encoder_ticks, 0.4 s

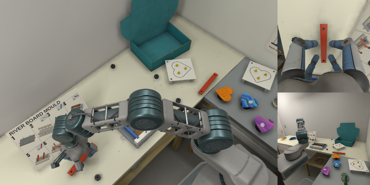R joints -7 -43 51 70 0 58 78, 541 395 48, 0 0 -100, 88 -48 0, 54, tips 0 -37 158, 36 0 157, 0 36 158, -36 0 158. Torso joints 522. Base. Camera 111 435 1049, 43 -35 -83, -65 -76 -1
1965,1562,2632,2849,2053,2710,2939,54,0,-37,158,36,0,157,0,36,158,-36,0,158,522,0,0,2048

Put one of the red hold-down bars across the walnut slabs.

1962,1567,2665,2851,2053,2675,2938,25,0,-23,155,20,0,153,0,19,154,-20,0,154,522,0,0,2048
